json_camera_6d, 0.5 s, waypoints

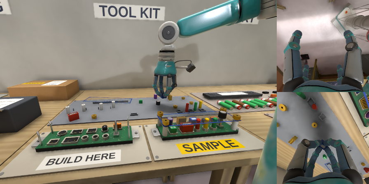R 102 6 462, 0 95 30, -98 5 -18, 14, tips 0 -13 122, 12 0 121, 0 14 122, -12 0 121. L -446 -23 -232, 0 96 29, 70 -21 68, 126, tips 0 73 123, 73 0 123, 0 -73 123, -73 0 123. Base. Head -46 17. Camera 1058, 0 -96 -29
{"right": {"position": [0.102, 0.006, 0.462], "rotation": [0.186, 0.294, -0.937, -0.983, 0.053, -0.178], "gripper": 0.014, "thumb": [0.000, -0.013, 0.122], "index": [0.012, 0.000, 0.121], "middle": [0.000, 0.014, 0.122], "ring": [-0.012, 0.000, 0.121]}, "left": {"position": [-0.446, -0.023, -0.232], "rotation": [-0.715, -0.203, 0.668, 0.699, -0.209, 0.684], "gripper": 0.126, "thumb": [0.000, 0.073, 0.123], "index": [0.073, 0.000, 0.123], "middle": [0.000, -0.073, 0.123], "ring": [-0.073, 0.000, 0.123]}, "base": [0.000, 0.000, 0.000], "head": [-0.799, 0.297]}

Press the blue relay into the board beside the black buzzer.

{"right": {"position": [-0.052, 0.042, 0.349], "rotation": [0.056, 0.295, -0.954, -0.998, 0.012, -0.055], "gripper": 0.000, "thumb": [0.000, 0.006, 0.109], "index": [-0.011, -0.001, 0.106], "middle": [0.000, -0.015, 0.102], "ring": [0.012, -0.001, 0.104]}, "left": {"position": [-0.446, -0.023, -0.232], "rotation": [-0.715, -0.204, 0.668, 0.699, -0.209, 0.684], "gripper": 0.126, "thumb": [0.000, 0.073, 0.123], "index": [0.073, 0.000, 0.123], "middle": [0.000, -0.073, 0.123], "ring": [-0.073, 0.000, 0.123]}, "base": [0.000, 0.000, 0.000], "head": [-0.798, 0.297]}
